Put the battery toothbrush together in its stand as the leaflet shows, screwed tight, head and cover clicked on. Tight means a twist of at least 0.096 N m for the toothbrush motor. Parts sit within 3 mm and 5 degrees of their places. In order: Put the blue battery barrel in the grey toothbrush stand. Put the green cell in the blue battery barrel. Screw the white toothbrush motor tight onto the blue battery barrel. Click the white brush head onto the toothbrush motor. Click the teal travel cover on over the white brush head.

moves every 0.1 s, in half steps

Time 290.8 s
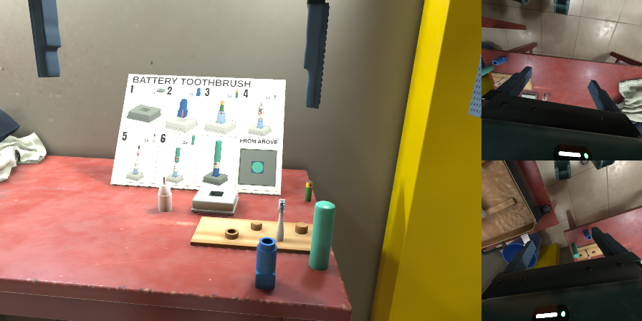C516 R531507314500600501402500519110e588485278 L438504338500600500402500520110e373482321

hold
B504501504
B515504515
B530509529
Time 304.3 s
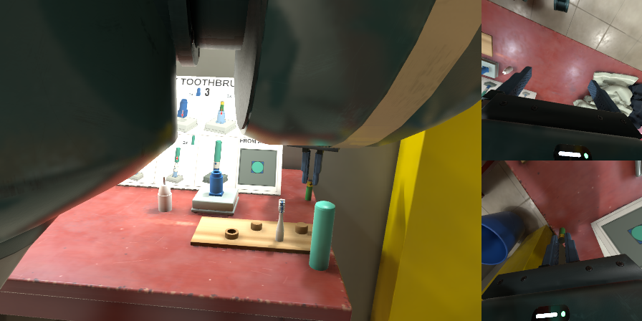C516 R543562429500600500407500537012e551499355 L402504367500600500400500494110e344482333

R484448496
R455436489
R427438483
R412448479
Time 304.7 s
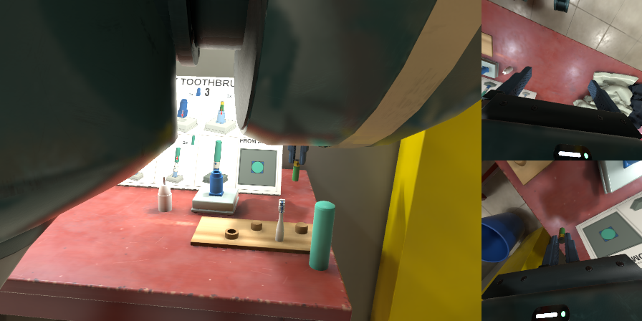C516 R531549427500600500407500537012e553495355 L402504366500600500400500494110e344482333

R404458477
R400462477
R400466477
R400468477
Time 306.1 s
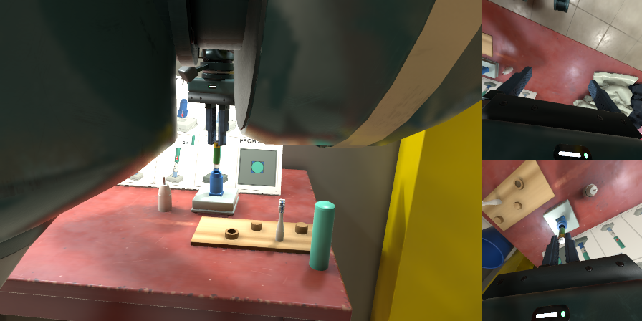C516 R490539418500600500407500537012e539492361 L402504366500600500400500494110e344482333

R500510500
R500512500
R500512500
R500512500
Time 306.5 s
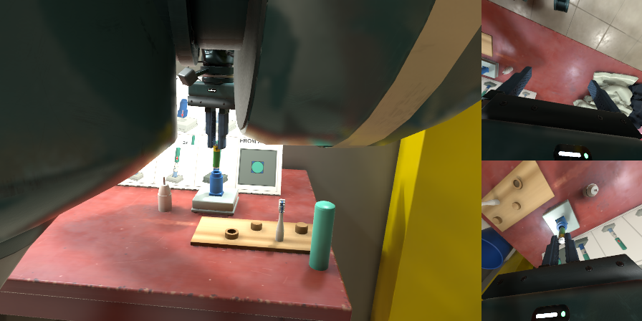C516 R490542418500600500407500537012e539493361 L402504366500600500400500494110e344482333

R501512498
R501512498
R500512500
R500512500
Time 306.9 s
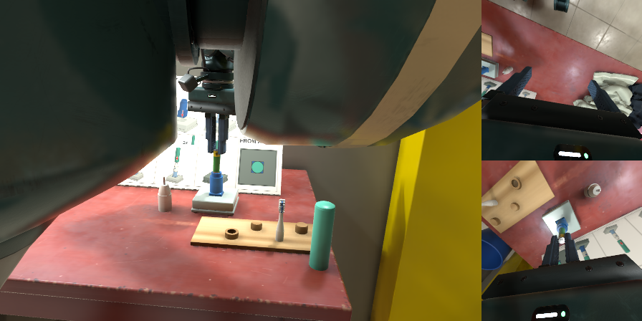C516 R490544418500600500407500537012e539494361 L402504366500600500400500494110e344482333

R498510499
R500508500
hold
hold
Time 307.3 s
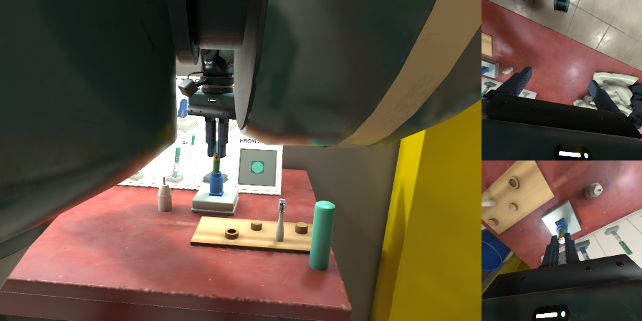C516 R490546418500600500407500537012e539495361 L402504366500600500400500494110e344482333

R500500500
R500508500
R500518500
R500528500
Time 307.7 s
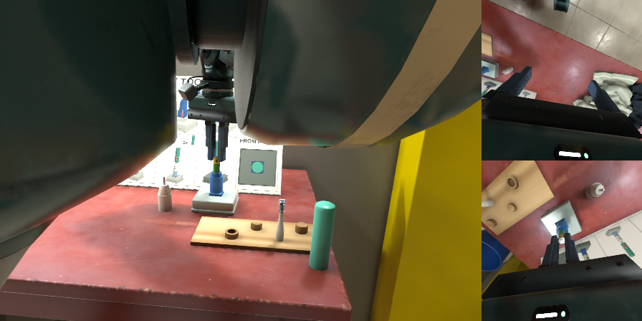C516 R490548418500600500407500537012e539495361 L402504366500600500400500494110e344482333

R500532500
R500528500
R498520499500500500517
R498510499
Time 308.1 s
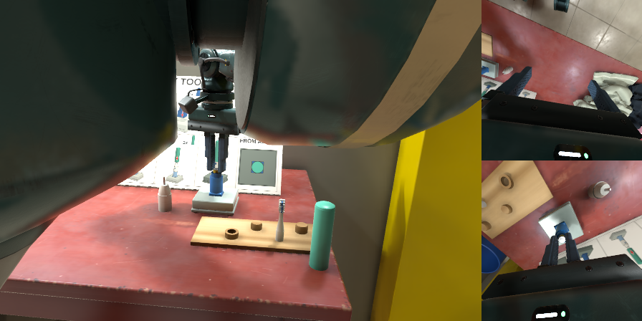C516 R490554418500600500407500537019e538498361 L402504366500600500400500494110e344482333

hold
hold
R500496500
R500482500500502500500
